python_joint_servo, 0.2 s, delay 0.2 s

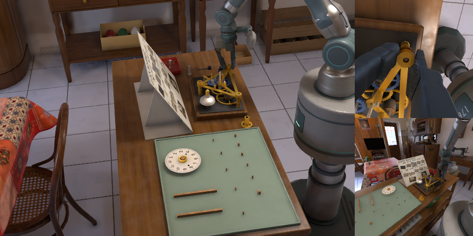R joints 30 32 114 -4 39 -113, 428 -247 97, -11 1 -99, -99 6 11, 23. Torso joints 165. Base. Camera 554 1607 1242, 5 -79 -61, -100 -3 -5
arm.servo_j([0.529, 0.555, 1.998, -0.078, 0.681, -1.978])
arm.gripper.move(0.023)
torso.move(0.165)
base.move(0.000, 0.000, 0.000)

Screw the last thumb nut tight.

arm.servo_j([0.557, 0.557, 1.993, 0.070, 0.688, -1.180])
arm.gripper.move(0.000)
